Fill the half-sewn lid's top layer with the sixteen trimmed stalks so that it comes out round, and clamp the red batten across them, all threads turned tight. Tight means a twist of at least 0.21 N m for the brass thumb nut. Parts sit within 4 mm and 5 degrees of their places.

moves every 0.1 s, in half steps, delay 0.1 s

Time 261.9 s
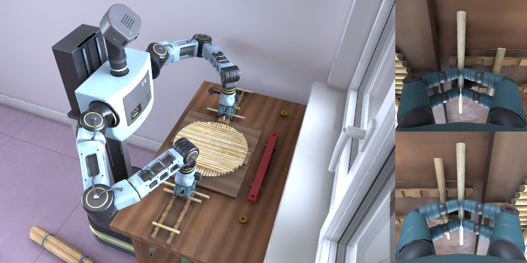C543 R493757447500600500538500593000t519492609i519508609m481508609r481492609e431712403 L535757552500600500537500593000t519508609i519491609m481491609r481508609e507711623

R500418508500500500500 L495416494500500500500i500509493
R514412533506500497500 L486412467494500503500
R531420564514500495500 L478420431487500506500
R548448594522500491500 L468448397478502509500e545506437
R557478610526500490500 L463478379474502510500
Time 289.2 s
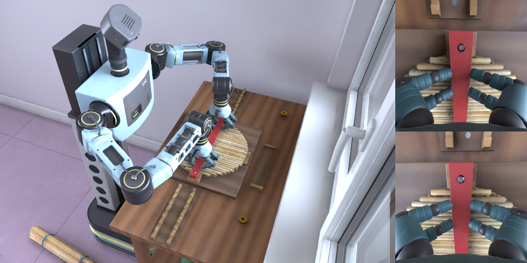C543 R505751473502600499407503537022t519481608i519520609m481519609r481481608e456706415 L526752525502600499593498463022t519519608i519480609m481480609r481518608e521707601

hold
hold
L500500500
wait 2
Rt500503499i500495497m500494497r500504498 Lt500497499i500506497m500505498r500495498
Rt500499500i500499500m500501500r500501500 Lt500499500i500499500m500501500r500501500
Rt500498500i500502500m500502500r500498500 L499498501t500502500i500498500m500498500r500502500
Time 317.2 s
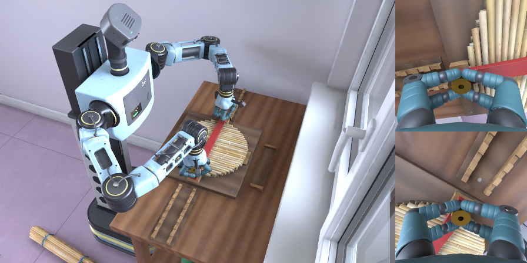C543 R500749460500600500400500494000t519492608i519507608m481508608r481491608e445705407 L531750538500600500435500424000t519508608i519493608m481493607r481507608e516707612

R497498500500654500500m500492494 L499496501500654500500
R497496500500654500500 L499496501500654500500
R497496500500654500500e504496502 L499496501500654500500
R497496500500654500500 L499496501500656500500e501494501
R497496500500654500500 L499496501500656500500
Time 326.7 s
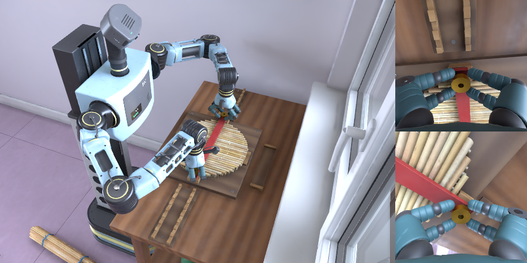C543 R499750460500600500534500406018t519483609i519517609m481517609r481483609e445708408 L531749538500600500593500464017t519517609i519483609m481483609r481516609e516706612

R499498499499350501500 L497498500500342500500
R499498499499350501500 L497500500500342500500
R499500501499350501500 L499498501500342500500e501498499
R499500501500350500500 L500498500500342500500
R499500501500352500500 L500498500500342500500
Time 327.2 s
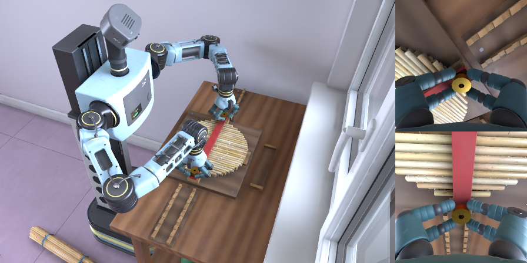C543 R500749460500600499597500476016t519484609i519516609m481516609r481484609e445706408 L531750538500600500579500561016t519516609i519484609m481483609r481517609e516706612

R497498500500352500500 L497498500500342500500
R497498500500352500500 L497500500500344500500
R497498500499350501500e499496499 L497500500499344499500
R499498501499350501500 L499498501499344499500
R499500501499350501500 L499498501499342499500
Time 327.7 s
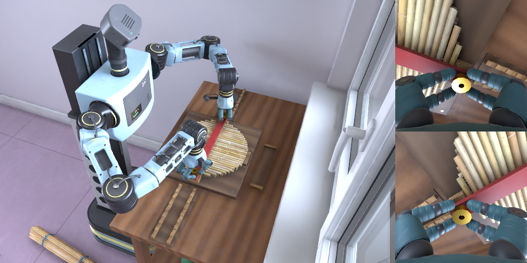C543 R499749460501600500575500567016t519484609i519516609m481516609r481484609e445706407 L531750538500600501489499599016t519516609i519484609m481484609r481517609e516707611

R499500501500350500500 L499498501500342500500
R499500499500350500500 L499500501500342500500e501500499
R499498499500350500500e503490500 L499500499500342500500
R499498499500352500500 L497498500499342499500
R499498501499352501500 L497498500499342499500
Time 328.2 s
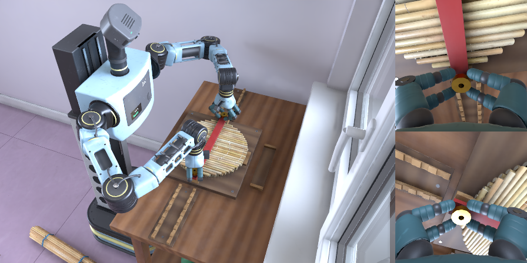C543 R500749460501600500486500599016t519484609i519516609m481516609r481484609e445706407 L531750538500600501409500541016t519516609i519484609m481484609r481517609e516707611

R499498501499352501500 L499498501499344499500e498498504
R497500500499350501500 L499498501499344499500
R497500500500350500500 L499500501500344500500
R497500500500350500500t500505500i500495500m500495500r500505500 L497500500500342500500t500495500i500505500m500505500r500495500
R497500500500350500500 L497500500500342500500
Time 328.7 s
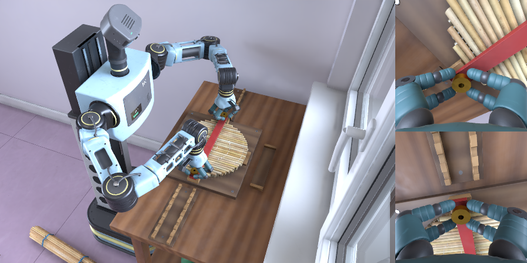C543 R500749460500600500410500544016t519484609i519516609m481516609r481484609e445705407 L531749538500600500418500443016t519516609i519484609m481484609r481517609e516707612

R499498501500374500500t500505500i500495500r500505500 L499498499500366500500t500495500i500505500m500505500r500495500
R499498501500416500500t500505500i500495500m500495500r500501500 L499498501500410500500t500495500i500505500m500505500r500495500
Rt500499500i500495500m500495500 Lt500495500i500505500m500505500r500495500
Ri500495500m500501500 Lt500500499i500505500m500500499r500495500
Rt500501499i500499499m500499499r500503498 Lt500501499i500506499m500499499r500494499
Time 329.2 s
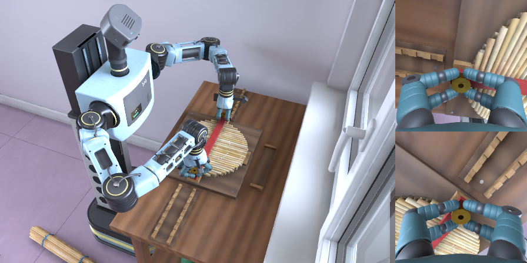C543 R500749460500600500404500472004t519490609i519510609m481510609r481488610e445705407 L531749538500600500482500402003t519510610i519490610m481489610r481511610e516708611

Rt500505497i500496496m500496496r500506496 Lt500498499i500502499m500502499r500499499
Rt500507496i500494494m500492494r500509494 Lt500495497i500504496m500507496r500496496
R499500501500508500500i500493494 L497500500499510499500t500493496i500507494m500510494r500493494
R497498500500522500500t500504498i500495496m500495497r500505497 L497500500499524499500t500492495i500509492m500511493r500490492
R497498500500552500500m500495497e499496499 L499498501499552499500i500509493m500510493
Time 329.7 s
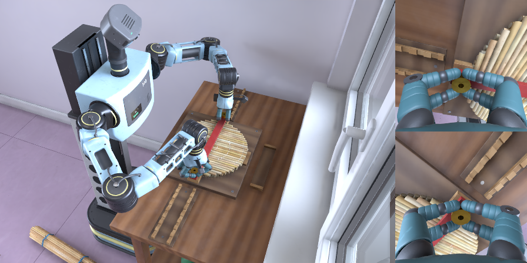C543 R500750460500600500404500470000t519492608i519508608m481508608r481491608e445705407 L531750538500600500483500401000t519509609i519492609m481491609r481509609e516708611

R497496500499588499500i500495497 L499498501500584500500
R497498500499616499500 L499498501500612500500t500495496
R499498501499634499500 L497498500500630500500e501492501
R499498501501640499500t500504497i500494495m500493495r500506496 L497498500500638500500
R499498501501644499500t500505497i500493495e500500500 L499498501500640500500
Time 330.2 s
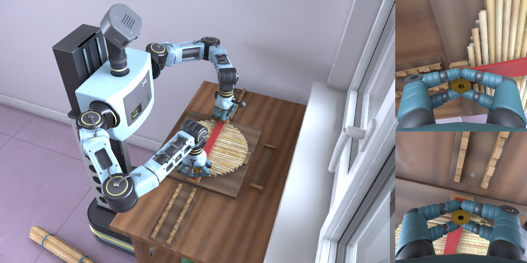C543 R500750460500600499403500523000t519492608i519508608m481508608r481491608e445705407 L531750538500600500436500423000t519507608i519493608m481492608r481508608e516708612

R499498499501644499500m500492495r500507496 L499496501500642500500
R499496499500646500500t500505497 L499498501500642500500
R497496500500646500500t500505497i500493495 L499498501500642500500
R497498500500646500500 L499498501500642500500
R497498500501644499500e500500500 L499496501500640500500
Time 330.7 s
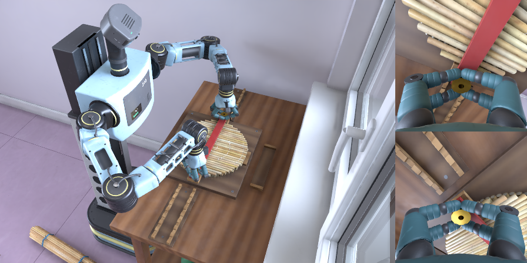C543 R500750460500600500462501592000t519492608i519507608m481508608r481492608e445705407 L531750538500600500400500505000t519507608i519493608m481492608r481508608e516707612

R497498500501644499500 L499496501500640500500
R497498500501644499500 L499496501500640500500e501494499
R497496500500646500500 L499496501500642500500
R497496500500646500500 L499496501500642500500
R497498500500646500500m500491494r500507495 L499496501500642500500
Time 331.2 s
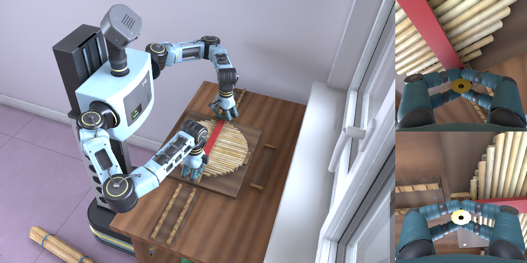C543 R500750460500600500553500585000t519493608i519507608m481508608r481492608e445706407 L531750538500600500443500582000t519507608i519493608m481492608r481508608e516707612

R497498500501622499500 L499496501500642500500
R497498500501582499500 L499496501500642500500
L499496501500620500500
L499496501500580500500
hold
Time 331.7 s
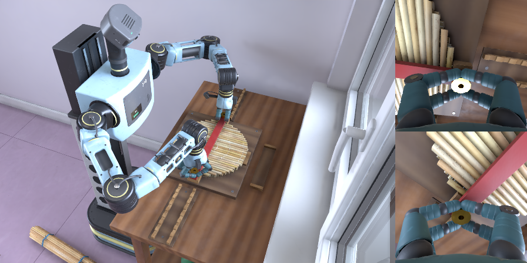C543 R500750460500600500596500529000t519493608i519507608m481508608r481492608e445707408 L531750538500600500530500595000t519507608i519493608m481493608r481508608e516707612

hold
hold
hold
hold
R497496500500516500500 L499496501500516500500
